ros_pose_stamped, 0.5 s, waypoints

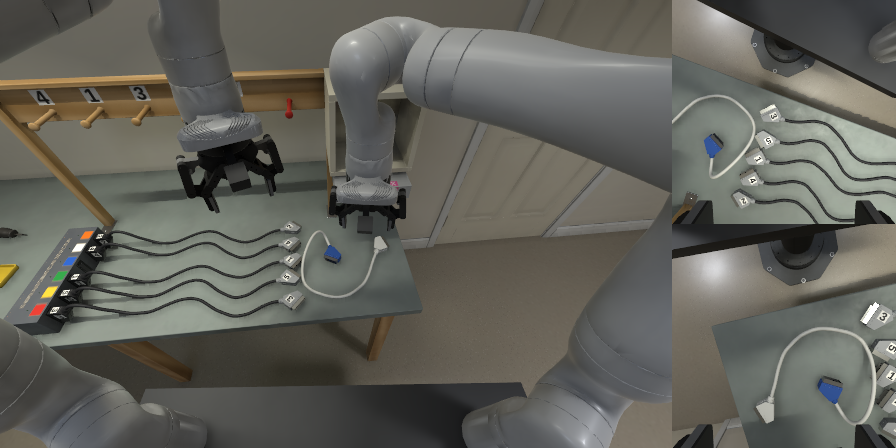R 391 -70 327, 6 -7 -100, 14 99 -6, 85. L 359 150 435, 0 0 -100, -43 90 0, 85. Camera 22 -1 744, 66 -1 -75, -2 -100 0
right_pose: {position: {x: 0.3915, y: -0.0702, z: 0.3272}, orientation: {x: 0.070, y: 0.996, z: -0.031, w: 0.034}}
right_gripper: {position: 0.0853}
left_pose: {position: {x: 0.3592, y: 0.1501, z: 0.4350}, orientation: {x: 0.221, y: -0.975, z: 0.000, w: 0.000}}
left_gripper: {position: 0.0854}

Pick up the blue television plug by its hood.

right_pose: {position: {x: 0.4568, y: -0.0052, z: 0.1830}, orientation: {x: 0.161, y: 0.981, z: -0.060, w: 0.091}}
right_gripper: {position: 0.0623}
left_pose: {position: {x: 0.3589, y: 0.1777, z: 0.4354}, orientation: {x: 0.487, y: -0.873, z: 0.000, w: 0.000}}
